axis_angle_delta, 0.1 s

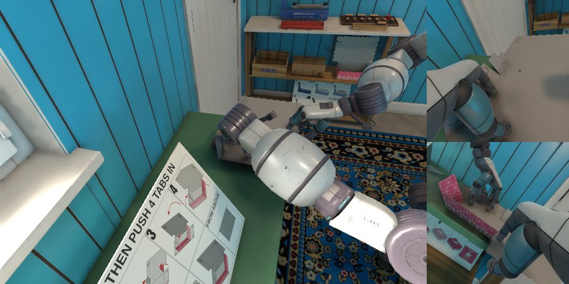R 622 -71 756, 44 4 -90, 89 10 44, 26, tips 21 25 153, 22 89 155, 9 54 93. L 804 41 760, -17 -15 -97, -68 74 0, 42, tips 24 -15 153, 22 -100 155, 9 -54 93. Base. Camera 658 679 1391, 26 -69 -68, -95 -29 -8

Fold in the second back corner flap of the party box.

right position: 1.3 0.0 2.2; rotation: 0.21 0.95 0.25 0.1; gripper: 2.6; thumb: 0.0 0.0 0.0; index: 0.0 0.0 0.0; middle: 0.0 0.1 0.0
left position: -0.2 0.0 -1.7; rotation: 0.07 0.99 0.14 0.6; gripper: 2.7; thumb: -0.1 -0.4 0.0; index: 0.0 0.2 0.1; middle: 0.0 0.0 0.0
base: 0.0 0.0 0.0
